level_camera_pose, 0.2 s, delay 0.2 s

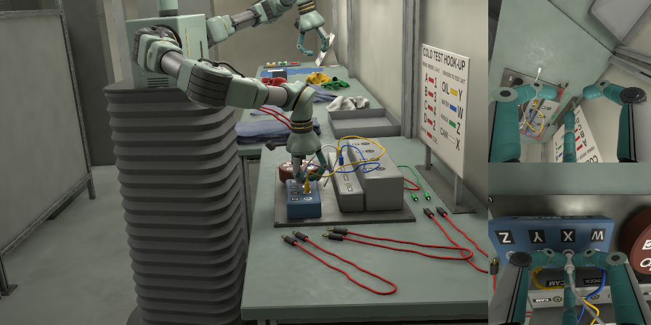R 137 485 1354, 4 100 6, 56 -7 83, 10, tips 0 -13 132, 10 6 132, -12 7 133. L 261 190 1893, 26 97 -2, 53 -13 84, 44, tips 0 30 133, 26 -15 132, -26 -15 133. Base. Camera 561, -2 29 96, 100 8 0
R534621588504600506556493583010t500500500i500500500m500500500 L565547723526597498553487584044t500500500i500500500m500500500 B500500500

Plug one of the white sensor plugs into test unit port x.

R534623588504600506556493583000t500516489i482490483m520488483 Lt500501500
